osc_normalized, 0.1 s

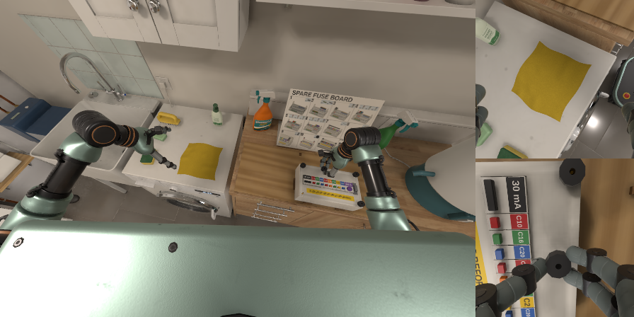R 432 -380 121, 1 0 -100, 99 -13 1, 15, tips 0 -15 145, 12 19 147, -12 15 146. L 438 270 257, 35 -32 -88, -92 -32 -25, 126, tips 0 75 145, 12 -74 147, -12 -74 147. Base. Camera 118 2 760, 49 1 -87, 3 -100 0

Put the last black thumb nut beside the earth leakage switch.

[-0.040, 0.048, 0.005, 0.006, -0.002, 0.310, 0.99, 0.000, 0.000, 0.000, 0.000, 0.000, 0.000, 0.000, 0.000, 0.000, 0.001, 0.002, -0.001, 0.000, 0.000, 0.000, -1.00, 0.000, 0.000, 0.000, 0.000, 0.000, 0.000, 0.000, 0.000, 0.000, 0.000, 0.000, 0.000]
